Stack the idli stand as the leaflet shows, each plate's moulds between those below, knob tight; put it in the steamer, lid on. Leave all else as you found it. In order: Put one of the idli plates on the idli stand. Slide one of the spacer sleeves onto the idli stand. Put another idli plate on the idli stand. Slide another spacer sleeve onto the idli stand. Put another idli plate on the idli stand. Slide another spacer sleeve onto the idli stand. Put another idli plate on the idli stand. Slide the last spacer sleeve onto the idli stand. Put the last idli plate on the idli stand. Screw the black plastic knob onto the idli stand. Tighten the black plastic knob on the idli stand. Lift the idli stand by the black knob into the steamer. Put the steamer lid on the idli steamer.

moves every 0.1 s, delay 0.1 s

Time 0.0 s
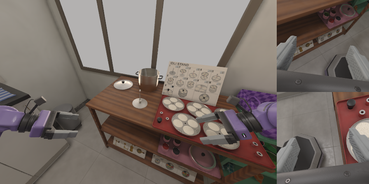C536 R561593308429567521534507594094e630571219 L428595314573559534546493412094e369608227 E501536

hold
E510506
E532519
E556532
E565538
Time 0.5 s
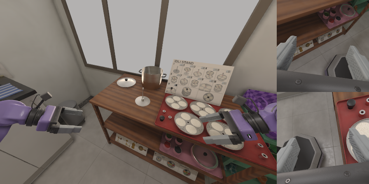C539 R569592302431567528543507590094e628570207 L436594321576559527538493408094e369606240 E507539

E552530
hold
hold
hold
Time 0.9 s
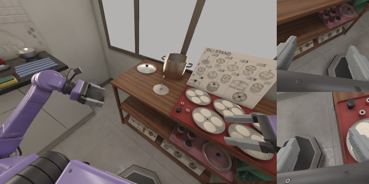C545 R580590289437567539558507581094e622568185 L453592331580559513521493402094e373604263 E517545

hold
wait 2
L500489500
L500477500e496485508
L500463500e495475513
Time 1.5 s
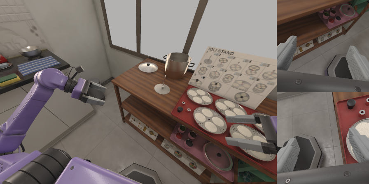C545 R580590288437567540558507581094e622568184 L454592331580559512520493402094e373604264 E517545

L500456500e494470514
L500458500e496471514
L500466500e497475510
L501479500
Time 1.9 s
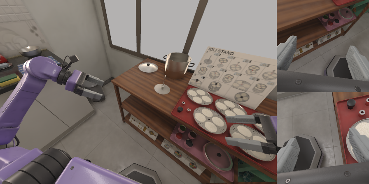C545 R580590288437567540558507581094e622568184 L454578331580559513521493402094e371594269 E517545

L501489500
hold
hold
hold
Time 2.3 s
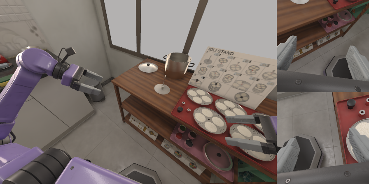C545 R580590288437567540558507581094e622568184 L454574331580559512520493402094e371592270 E517545

B501500500
B509500500
B524500500
B540500500
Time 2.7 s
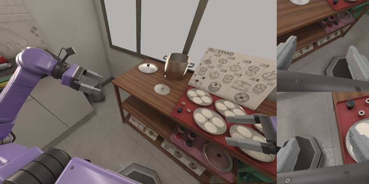C545 R581590289437567540558506581094e623568186 L454574332580559513520494402094e371592271 E517545

B550500500
B553500500
B549500501
L499499497 B538500501
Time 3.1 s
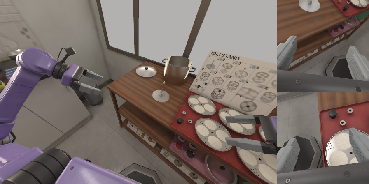C545 R580590288437567539558507581094e622568184 L454574331580559512520493402094e371592269 E517545

B522500500
B507500497
B500500489
B498500478
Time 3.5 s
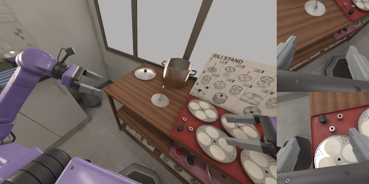C545 R580590288437567539558507581094e622568184 L454574331580559512520493402094e371592269 E517545

R501500500 L501500501 B499500466
B500500456
R501500499 B500500446
B500500438
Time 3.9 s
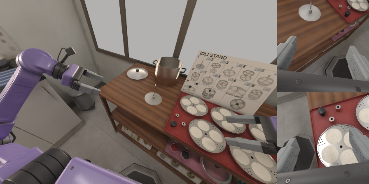C545 R580590288437567539558507581094e622568184 L454574331580559512520493402094e371592269 E517545

L501500499 B499500431
L501500500 B499500425
B499500420
B500500417
